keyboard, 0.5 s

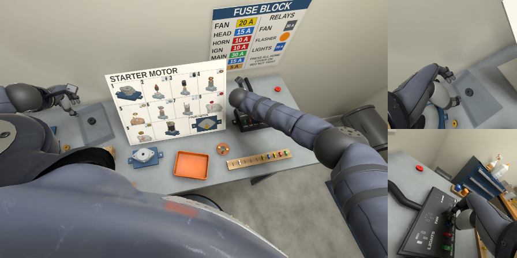R 290 664 393, 16 99 2, 98 -16 6, 0, tips 13 45 123, 16 57 126, 7 45 63, -10 43 56, -22 42 50. L -439 547 371, 0 100 0, 32 0 -95, 44, tips 15 -17 124, 23 -77 125, 6 -76 125, -10 -40 66, -21 -39 60. Base. Head 23 63. Camera 708, 0 89 46, 100 0 0

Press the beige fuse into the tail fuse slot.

R> d1 r14 w3 j1 thumb -7 -36 18 index -9 41 21
